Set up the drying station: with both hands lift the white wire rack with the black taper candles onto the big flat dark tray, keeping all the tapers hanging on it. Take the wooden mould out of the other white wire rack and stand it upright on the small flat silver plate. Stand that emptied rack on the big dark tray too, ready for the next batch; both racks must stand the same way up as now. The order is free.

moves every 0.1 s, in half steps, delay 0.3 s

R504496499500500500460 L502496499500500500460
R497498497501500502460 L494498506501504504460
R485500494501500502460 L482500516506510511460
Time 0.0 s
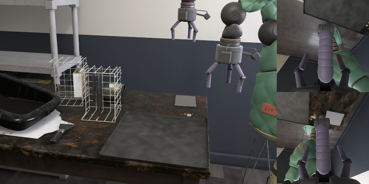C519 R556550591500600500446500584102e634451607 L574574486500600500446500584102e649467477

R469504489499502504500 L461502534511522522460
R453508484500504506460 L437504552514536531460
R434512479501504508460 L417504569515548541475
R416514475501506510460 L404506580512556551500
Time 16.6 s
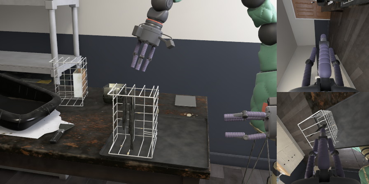C519 R498560514465591477515530594034e588473577 L559578421405516525526585546045e665498431

R430502659459562528500
R432510654468560529500
R439518648474558530500
R438526646478556528500e478526535
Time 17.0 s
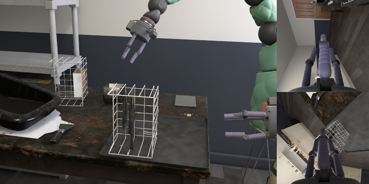C519 R486558539445576466540560569034e592471591 L559578422405516525526585546045e665498431

R437538651478556530500
R437548655479554532500
R437556657479552534500
R440558652478550537500
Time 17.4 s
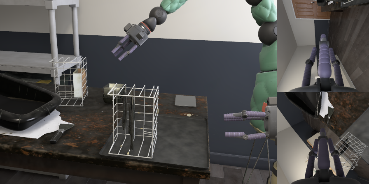C519 R475562563424561477548576544034e590474598 L559578422405516525526585546045e665498431

R439560648479548540500
R440560639480542542500
R441556630483538545500
R436542607484530549500
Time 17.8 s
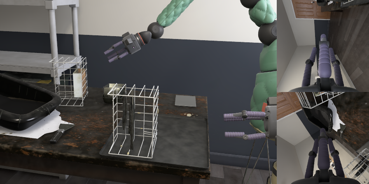C519 R465571588410544494542588520034e582486603 L559578422405516525526585546045e665498431

R430528582488524552500
R433514551493518549500
R443504527495512542500
R463498508499506528500
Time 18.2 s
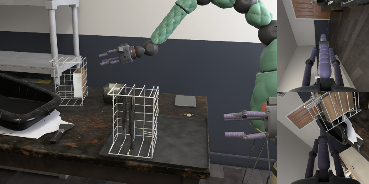C519 R454580609403521511521598504034e573505607 L559578422405516525526585546045e665498431

hold
hold
R501496496
hold
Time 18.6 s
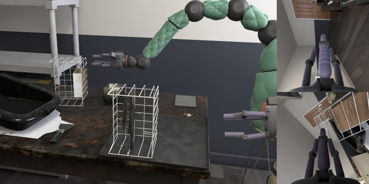C519 R445581615401500517500600500034e567519605 L559578422405516525526585546045e665498431

hold
hold
hold
R503494495
hold
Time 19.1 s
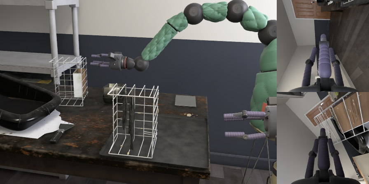C519 R445581614401499517499600500034e567520605 L559578422405516525526585546045e665498431

hold
hold
hold
R488494502
R472494505499500503500
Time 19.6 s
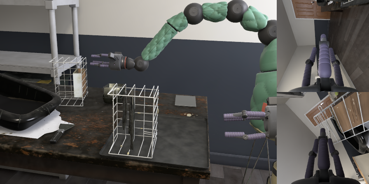C519 R445581614401499517499600500034e567520605 L559578422405516525526585546045e665498431

R452494507
R442494508
R440494509
R444492510
R452492509
